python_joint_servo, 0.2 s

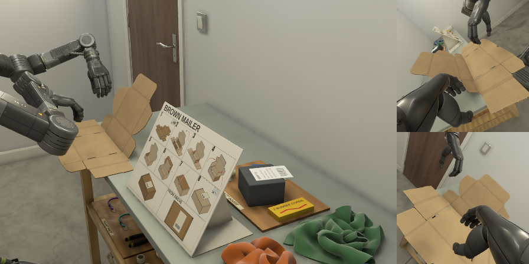R joints 55 21 -79 128 14 -98 74, 374 19 932, 16 5 -99, 96 23 17, 50, tips 15 14 125, 21 79 126, 4 79 125, -12 80 121, -27 82 110. L joints 59 29 -27 60 79 -99 -72, 554 241 951, 0 -4 -100, -3 100 -4, 50, tips 15 -14 124, 21 -79 125, 4 -79 125, -13 -80 122, -28 -82 109. Torso joints 326. Base. Camera 50 -1635 1571, 43 81 -39, 88 -47 -1
right.servo_j([0.964, 0.367, -1.371, 2.228, 0.247, -1.707, 1.297])
right.gripper.move(0.050)
right.move_thumb(0.015, 0.014, 0.125)
right.move_index(0.021, 0.079, 0.126)
right.move_middle(0.004, 0.079, 0.125)
right.move_ring(-0.012, 0.080, 0.121)
right.move_little(-0.027, 0.082, 0.110)
left.servo_j([1.022, 0.499, -0.474, 1.044, 1.386, -1.722, -1.261])
left.gripper.move(0.050)
left.move_thumb(0.015, -0.014, 0.124)
left.move_index(0.021, -0.079, 0.125)
left.move_middle(0.004, -0.079, 0.125)
left.move_ring(-0.013, -0.080, 0.122)
left.move_little(-0.028, -0.082, 0.109)
torso.move(0.326)
base.move(0.000, 0.000, 0.000)

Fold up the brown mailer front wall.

right.servo_j([0.873, 0.484, -1.530, 2.353, -0.093, -1.635, 1.362])
right.move_thumb(0.015, 0.015, 0.125)
right.move_index(0.021, 0.080, 0.126)
right.move_middle(0.004, 0.080, 0.125)
right.move_ring(-0.013, 0.080, 0.121)
left.servo_j([0.921, 0.473, -0.482, 1.272, 1.363, -1.677, -1.081])
left.move_ring(-0.013, -0.081, 0.122)
